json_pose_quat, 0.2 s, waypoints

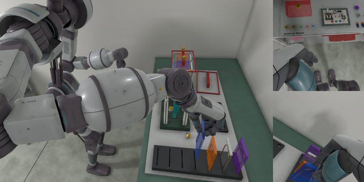R 728 -391 1086, 2 0 -100, 100 -2 2, 3, tips 22 45 153, 34 69 154, 9 68 155. L 233 135 786, -56 -50 -66, -69 -16 71, 119, tips 21 14 152, 30 -130 154, 6 -130 154. Base. Camera 600 -828 1635, -17 74 -65, 98 16 -7
{"right": {"position": [0.728, -0.391, 1.086], "rotation": [0.007, 0.716, 0.698, 0.009], "gripper": 0.003, "thumb": [0.022, 0.045, 0.153], "index": [0.034, 0.069, 0.154], "middle": [0.009, 0.068, 0.155]}, "left": {"position": [0.233, 0.135, 0.786], "rotation": [0.402, 0.754, -0.511, -0.098], "gripper": 0.119, "thumb": [0.021, 0.014, 0.152], "index": [0.030, -0.130, 0.154], "middle": [0.006, -0.130, 0.154]}, "base": [0.000, 0.000, 0.000]}

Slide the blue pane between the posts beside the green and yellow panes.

{"right": {"position": [0.726, -0.378, 1.137], "rotation": [0.006, 0.716, 0.698, 0.008], "gripper": 0.000, "thumb": [0.023, 0.062, 0.148], "index": [0.032, 0.060, 0.151], "middle": [0.008, 0.059, 0.152]}, "left": {"position": [0.233, 0.136, 0.786]}}
